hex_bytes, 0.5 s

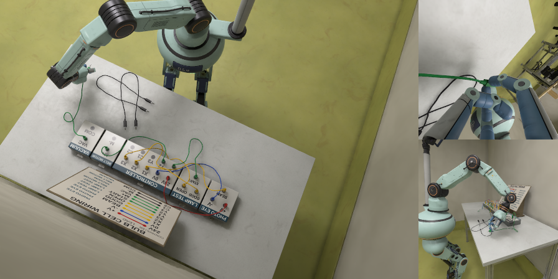R -394 1462 770, 16 82 55, 23 -57 79, 17, tips 0 28 100, 11 3 141, -11 2 142. Base. Camera 1531, 11 95 30, 99 -11 0

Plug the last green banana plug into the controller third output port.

76D85C72D8987E57B8FAF800800800800800800800800800800800800
